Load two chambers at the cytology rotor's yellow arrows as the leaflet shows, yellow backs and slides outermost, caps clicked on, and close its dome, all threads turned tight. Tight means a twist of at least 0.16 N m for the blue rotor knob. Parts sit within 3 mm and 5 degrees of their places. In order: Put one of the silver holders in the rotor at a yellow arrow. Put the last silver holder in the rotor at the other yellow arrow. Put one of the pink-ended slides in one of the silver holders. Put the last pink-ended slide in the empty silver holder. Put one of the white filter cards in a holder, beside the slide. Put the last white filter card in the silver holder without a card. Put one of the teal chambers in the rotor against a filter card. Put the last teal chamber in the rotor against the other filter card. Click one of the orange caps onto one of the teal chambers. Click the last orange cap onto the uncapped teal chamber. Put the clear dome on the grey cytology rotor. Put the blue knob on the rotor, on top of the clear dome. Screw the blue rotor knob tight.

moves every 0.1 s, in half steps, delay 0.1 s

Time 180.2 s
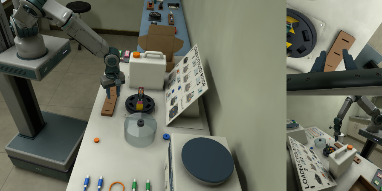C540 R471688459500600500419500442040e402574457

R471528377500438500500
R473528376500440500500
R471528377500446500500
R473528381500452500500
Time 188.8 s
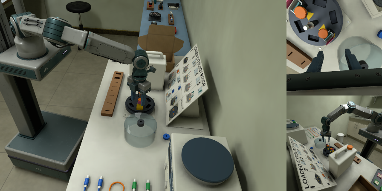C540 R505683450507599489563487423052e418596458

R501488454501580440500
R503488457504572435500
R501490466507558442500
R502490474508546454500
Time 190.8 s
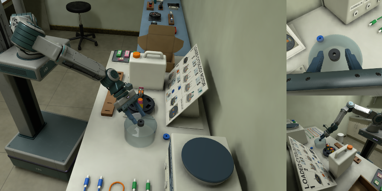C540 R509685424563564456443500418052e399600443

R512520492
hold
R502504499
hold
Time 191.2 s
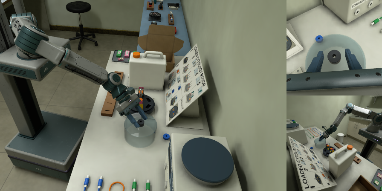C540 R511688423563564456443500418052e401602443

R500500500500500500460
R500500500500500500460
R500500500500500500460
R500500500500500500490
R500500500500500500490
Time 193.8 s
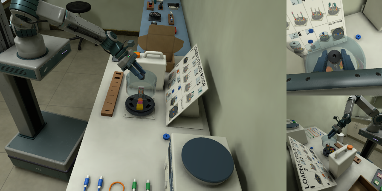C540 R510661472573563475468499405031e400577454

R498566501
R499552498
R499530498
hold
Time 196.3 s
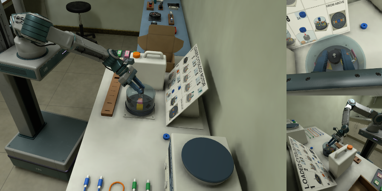C540 R510680472573564476469500405031e406593450

hold
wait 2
R500500500500500500515
hold
hold
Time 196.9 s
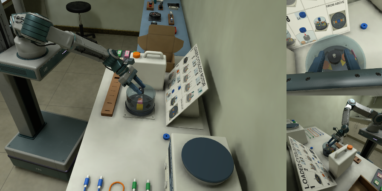C540 R510680472573564476469500405046e406593450

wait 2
R507488486
R517478467
R535482433499502498500
R548494406
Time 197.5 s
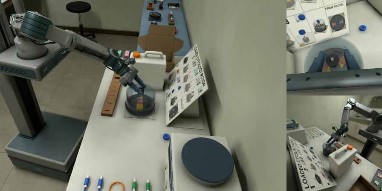C540 R513677468573564476469500405046e405591450

R558500389499502496500
R559498386499502496500
R559500386498502497500
R560500388497502495500
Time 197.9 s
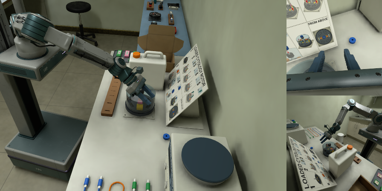C540 R524677444574562474467500406046e409594451

R555514398498502494500
R547536411499502496500
R530572444498502497500
R518600476498502497500
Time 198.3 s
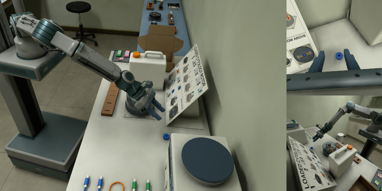C540 R535682424575559472466500406046e417606454

R512596489
R513568491499502498500
R511532498
hold
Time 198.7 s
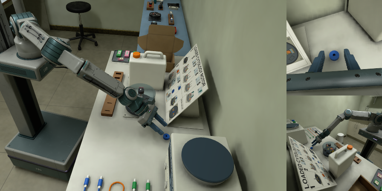C540 R538699422576558471465499406046e419621454

R500500500
hold
hold
hold
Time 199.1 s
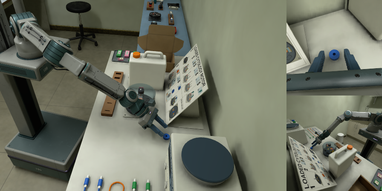C540 R538699422576558471465499406046e419621454

R507512500
R513528498
R517534496
R514528496
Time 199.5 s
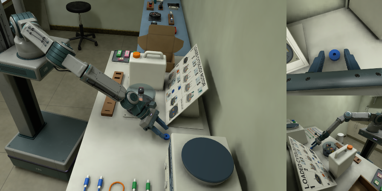C540 R540704421576558471465499406046e422626457

R513522494
R512522497
R508512497
hold
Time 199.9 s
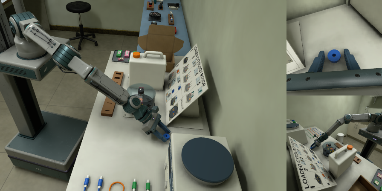C540 R543708421576558471465499406046e426630461

hold
R500500500498500501460
R500500500498500501460
R500500500500500500462
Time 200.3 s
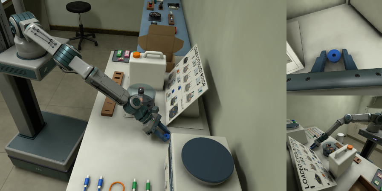C540 R543708420576558471465499406030e426630461

hold
hold
hold
R496474505
R493444512
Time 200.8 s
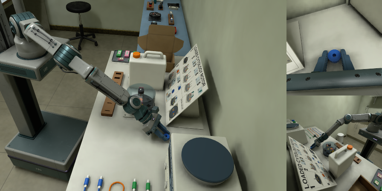C540 R543708421576558471465499406030e425628460

R484408523
R477392537
R471382543501498502500
R471382546
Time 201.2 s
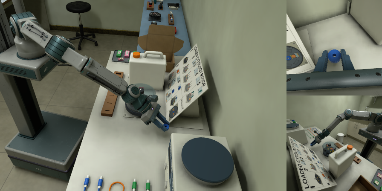C540 R539689426576558471465499406030e418608454

R467388551500498500500
R462398562500498500500
R450428579501496502500
R437460597
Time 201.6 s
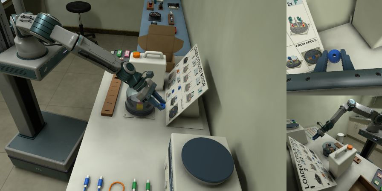C540 R532666438576558472466499406030e409588454

R431488606
R431504606500498500500
R434520607
R440528598
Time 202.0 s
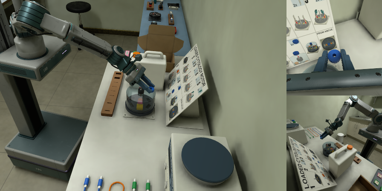C540 R518664460577558473468499405030e403583452

R458536567
R477536534
R492526513
hold
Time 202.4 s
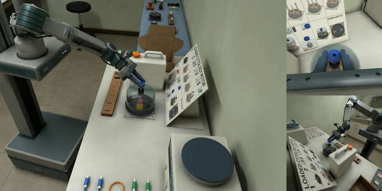C540 R510671472577559473468499405030e404587451

hold
hold
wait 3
R499500498
hold
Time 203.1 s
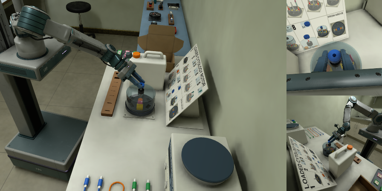C540 R510671472577559473468499405030e404587451

hold
hold
R500502500
R501506502500498500500
R501510502
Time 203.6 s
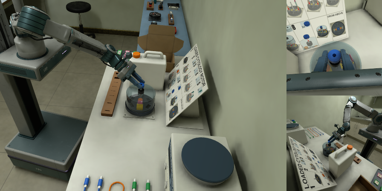C540 R510672472577559474468499405030e404587451

R500512500
R500512500
R500512500
R500512500
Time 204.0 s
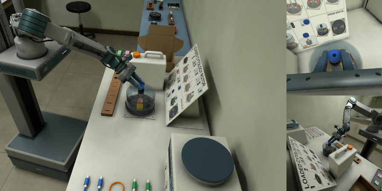C540 R510675472577559474469499405030e404590450

R500512500
R502514499
R502500499
hold
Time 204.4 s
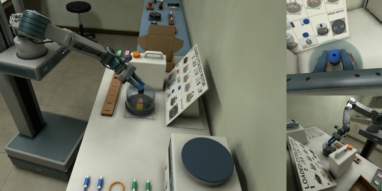C540 R510675472577558474469499405030e404590450

hold
hold
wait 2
R502500499500500500516
hold
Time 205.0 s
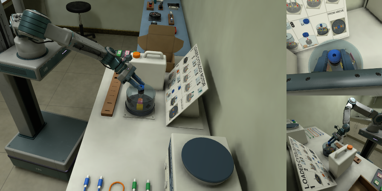C540 R510675472577558474469499405030e404590450

hold
hold
R498498501499500503500
R500486500499498513500
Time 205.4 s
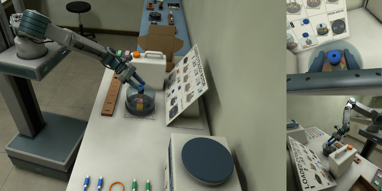C540 R510675472577558474469499405046e405589450

R503474501498494523500
R499480503498488530500
R497496502499482534500e522418577
R497502499497480536500
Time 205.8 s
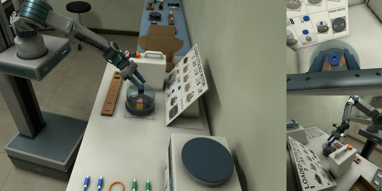C540 R510672472567571478476493403046e408574462

R498498501496480534500e524456561
R497498502494478535500e512496514
R496504501494470538500e501538466
R495506503494464538500e496566440
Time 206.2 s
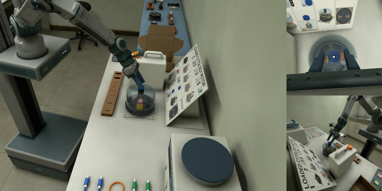C540 R510672473550585484494485401046e411572466

R493504504496460537500e502574446
R492502503493448540500e515568468
R492502503491432544500e532562491
R493502504489420545500e540556507
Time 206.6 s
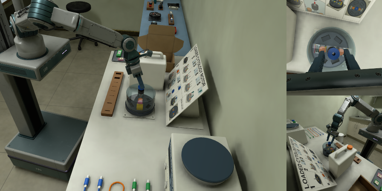C540 R508672473528596493531484406046e414586459

R494500502491412540500
R493500500492406534500
R494500499493404529500
R497500499496402522500
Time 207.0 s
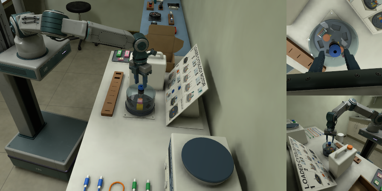C540 R507672473503600496583495445046e422595462

R499500498499400517500
R501500497502400513500
R502500499501400509500
R502500499503400505500
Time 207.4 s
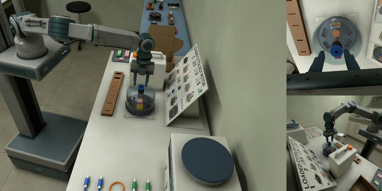C540 R507672473494600494599507513046e425599464

R502500499507400503500
R503500498508400502500
R504500502509400499500
R504502502508404497500e489522481
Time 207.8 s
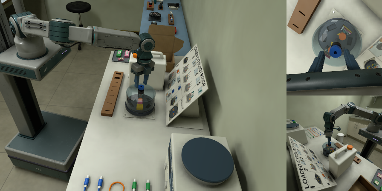C540 R508672473496600494565507576046e424602462

R504504499509412496500
R506512498508434497500
R504526499503466498500
R500526500
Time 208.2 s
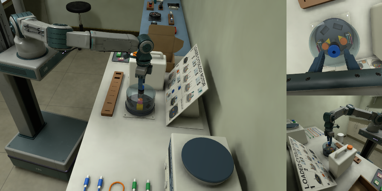C540 R508674473500600499515501599046e423607459

R500516500
hold
hold
hold
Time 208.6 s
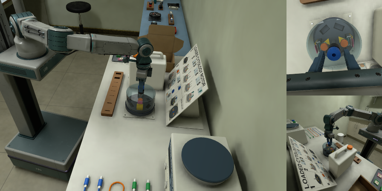C540 R509677473500600499514501599046e423608459

R497498499500500500460
R494498499500508500460e497504495
R494500499500548500468e498500497
R496500501500590500500
